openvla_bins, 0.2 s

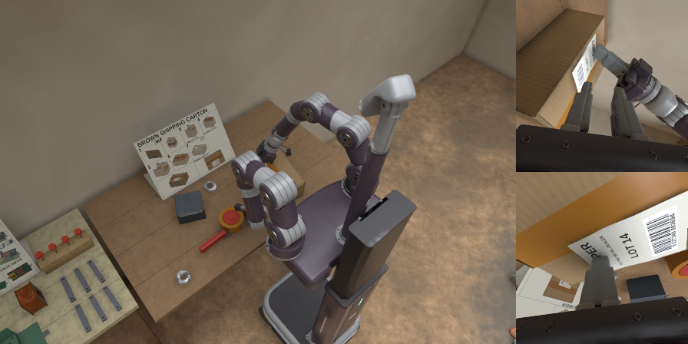R 0 -29 1772, -43 61 67, 19 78 -60, 0. L 13 55 1636, 6 -57 82, 0 -82 -58, 27. Base. Camera 1494, -1 -62 -78

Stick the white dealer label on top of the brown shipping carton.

128 128 128 128 128 128 0 106 133 99 128 128 127 117 128 128 128
